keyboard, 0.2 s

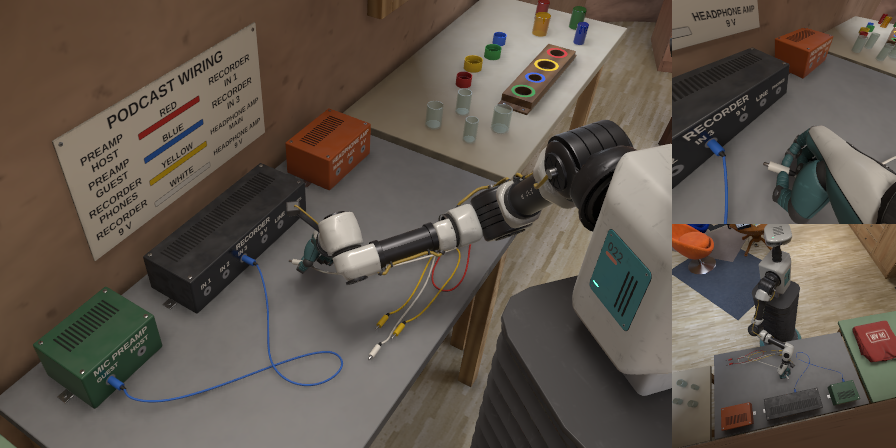R -76 1051 1014, -50 86 -7, 25 22 94, 0, tips 18 35 106, 19 56 108, 6 45 62, -10 43 56, -22 42 51. Base. Camera 1106, 0 67 74, 100 0 0

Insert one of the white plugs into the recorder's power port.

> a22 f3 w35 k3 e11 x1
